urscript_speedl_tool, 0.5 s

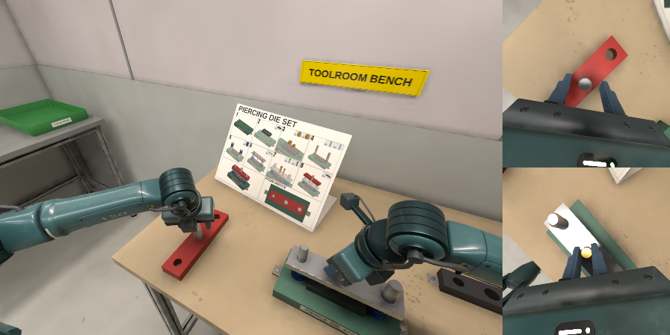R 171 424 256, -20 93 32, 84 0 54, 19. L -147 465 401, -4 93 36, 99 0 11, 52. Base. Camera 1388, 0 57 82, 100 0 0

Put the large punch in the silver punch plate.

speedl(in_tool([-0.004, 0.001, 0.011, 0.00, 0.00, 0.00]), a=5) # right
rq_move(252) # right
speedl(in_tool([0.000, 0.000, 0.000, 0.00, 0.00, 0.00]), a=5) # left
rq_move(135) # left
set_base([0.000, 0.000, 0.000])
